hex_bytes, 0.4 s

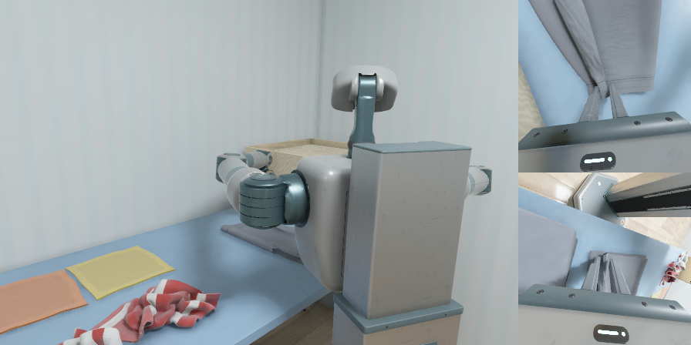R 367 528 1274, -38 80 -47, -50 -60 -62, 22. L -27 529 1492, -17 97 -18, -65 -25 -72, 22. Base. Camera 563, 0 22 98, 100 -1 0

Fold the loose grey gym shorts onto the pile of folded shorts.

80B79C7DF9D2807804D498147787F88B3804803D4C800800800
